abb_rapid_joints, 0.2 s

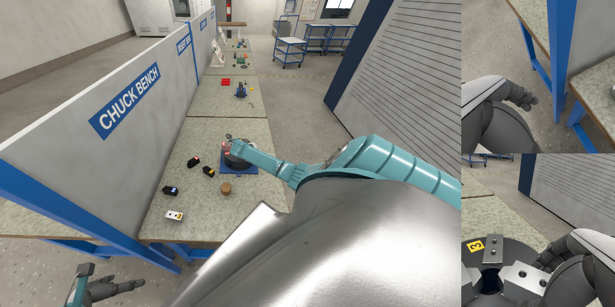R joints 10 35 -12 81 -9 -79 128, 435 -530 126, 45 -13 -89, -31 -95 -2, 44, tips 15 17 125, 22 76 126, 4 76 126. L joints -2 24 -33 140 8 -103 96, 287 118 229, -3 -55 -84, -68 -60 42, 96, tips 15 12 123, 21 -106 124, 4 -106 125. Torso joints 566. Base. Head -45 47. Camera 72 -56 743, 49 -48 -73, -70 -71 0
T_ROB_R: MoveAbsJ [9.7,34.5,-12.1,80.7,-8.7,-79.2,128.5], vmax, fine, tool0;
T_ROB_R: g_MoveTo 43.8;
T_ROB_R: Set_thumb [15.2,17.1,124.5];
T_ROB_R: Set_index [21.5,75.9,125.8];
T_ROB_R: Set_middle [4.4,75.8,125.5];
T_ROB_L: MoveAbsJ [-1.6,24.4,-33.0,139.8,8.4,-102.8,96.3], vmax, fine, tool0;
T_ROB_L: g_MoveTo 96.0;
T_ROB_L: Set_thumb [15.2,11.9,123.1];
T_ROB_L: Set_index [21.2,-105.6,124.3];
T_ROB_L: Set_middle [4.1,-106.2,125.3];
Set_torso [565.9];
Set_base [0.0,0.0,0.0];
Set_head [-44.8,46.7];

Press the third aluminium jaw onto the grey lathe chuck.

T_ROB_R: MoveAbsJ [8.9,35.8,-10.6,86.4,-7.4,-83.6,126.5], vmax, fine, tool0;
T_ROB_R: g_MoveTo 54.0;
T_ROB_R: Set_thumb [15.2,12.6,124.5];
T_ROB_R: Set_index [21.5,80.8,125.8];
T_ROB_R: Set_middle [4.4,81.2,125.5];
Set_base [0.2,-0.1,0.0];
Set_head [-44.7,46.7];
